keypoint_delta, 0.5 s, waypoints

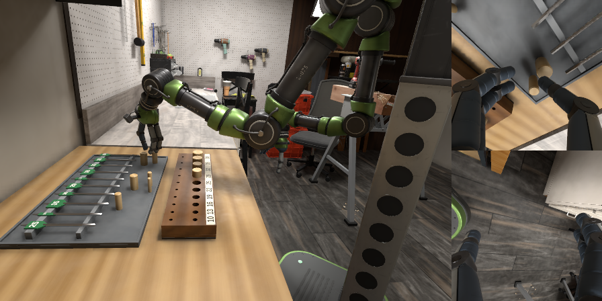R 262 486 1235, -27 93 26, -45 -36 82, 126, tips 0 -75 146, 12 74 147, -12 74 147. L -248 306 842, 2 100 -1, -75 2 66, 31, tips 0 25 146, 12 -24 146, -12 -24 147. Base. Camera 1177, 2 34 94, 100 -6 0

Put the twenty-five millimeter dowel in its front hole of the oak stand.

R500500500501500500501500500i500500500m500500500 L479505514501500499494502505t500499500i500501500m500500500
